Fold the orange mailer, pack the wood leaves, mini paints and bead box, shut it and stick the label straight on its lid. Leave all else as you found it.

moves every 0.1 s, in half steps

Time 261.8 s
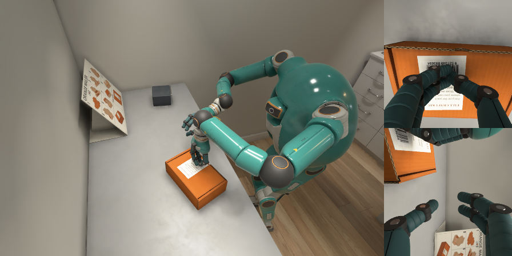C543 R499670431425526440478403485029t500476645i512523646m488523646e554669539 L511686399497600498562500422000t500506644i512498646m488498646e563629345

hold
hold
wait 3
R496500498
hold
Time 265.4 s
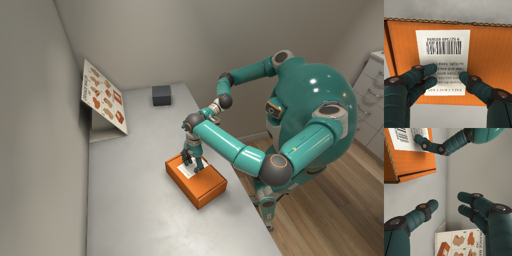C543 R498670431425526440478404485029t500476645i512523646m488523646e553669539 L504686393497600498562500421033t500526645i512475646m488475646e562628346

L499484496
L486476488m500499500
L473478478
L466496475m500501500
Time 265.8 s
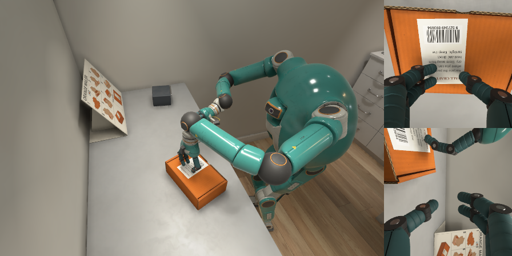C543 R498670431425526440478403485029t500476645i512523646m488523646e553669539 L500682390498600498562500422034t500526646i512475646m488475647e562627346

L467510477m500501500
L481522484
L494526495
L500522500
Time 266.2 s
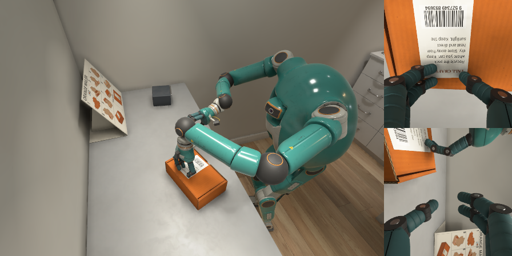C543 R498670431425526440478403485029t500476645i512523646m488523646e553669539 L496686387498600498562500422033t500526645i512475646m488476646e560628348

L502516499m500499500
L502518499
Lm500499501
Li500500501m500498501
hold
L502514499t500505500i500494501m500493501
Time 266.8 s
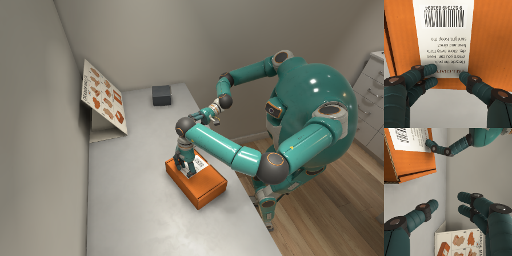C543 R498670431425526440478404485029t500476645i512523646m488523646e553669539 L496686387497600498562500422033t500526645i512475646m488476646e560629348

L502502499t500510500i500490501m500488501
L502480499t500511500i500488501m500486501
L504440495t500506500i500488501m500487501
L510406487t500501500i500497500m500497500
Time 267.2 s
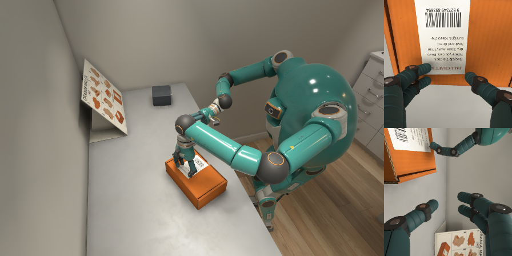C543 R498670431425526440478404485029t500476645i512523646m488523646e553669539 L497680386498600498562500421054t500536645i512465647m488464647e561626347

L531408464t500499501i500502500m500503500e530450470
L547426439e549456453
L556440425t500499500e562466443
L557452427e563472447
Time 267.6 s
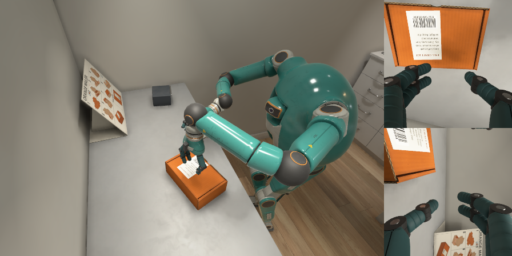C543 R498669431425526440478403485029t500476645i512523646m488523646e553668539 L506662375497600498562500422052t500535646i512466647m488466647e570617338

L536476455
L512488486
hold
hold
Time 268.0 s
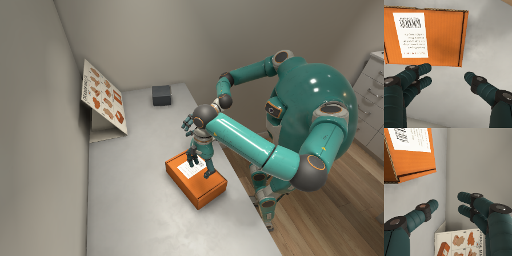C543 R498670431425526440478404485029t500476645i512523646m488523646e554669539 L511659370498600498562500421051t500534645i512466647m488466647e576615334

hold
hold
hold
hold
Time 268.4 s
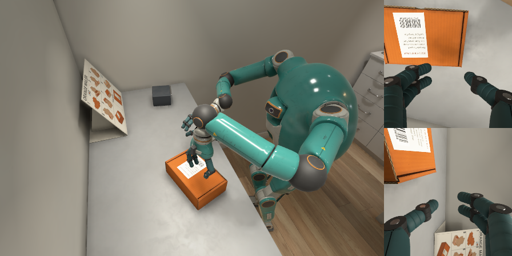C543 R498670431425526440478404485029t500476645i512523646m488523646e554669539 L511659369498600498562500421051t500534645i512466647m488466647e575615334

hold
hold
hold
hold
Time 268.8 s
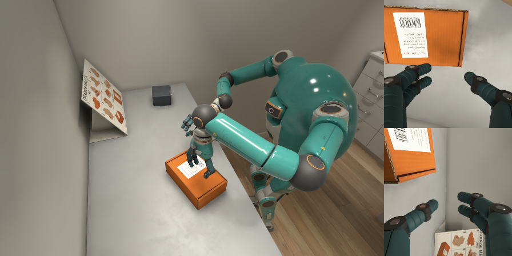C543 R498670431425526440478404485029t500476645i512523646m488523646e554669539 L511659369498600498562500421051t500534645i512466647m488466647e575615334

done
